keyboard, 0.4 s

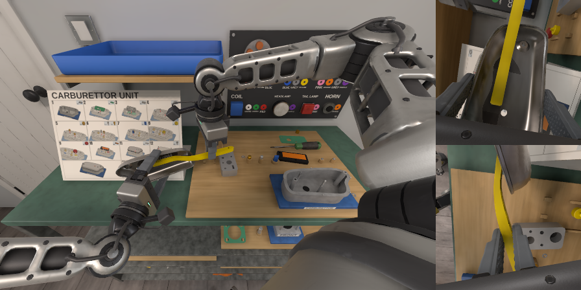R -21 307 331, -2 100 2, -34 -3 94, 13. L -159 323 292, 18 -3 98, -1 100 3, 89. Base. Head -33 40. Camera 450, 0 64 77, 100 0 0

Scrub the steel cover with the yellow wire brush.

R> a44 s25 e2 x13 L> x10
